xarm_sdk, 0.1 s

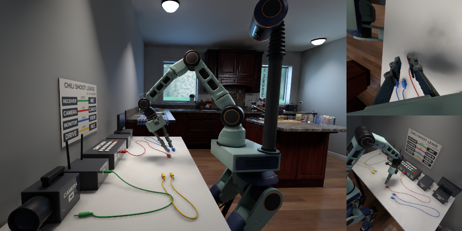R 343 -158 77, -48 1 -88, 81 38 -44, 22. Base. Camera 446 819 352, -13 -99 -10, -99 13 2
arm.set_servo_cartesian([342.7, -157.8, 76.9, -153.3, -11.2, 109.6])
arm.set_gripper_position(135)
base.move(0.0, 0.0, 0.0)

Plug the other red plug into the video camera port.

arm.set_servo_cartesian([341.2, -160.5, 76.6, -152.4, -10.9, 111.0])
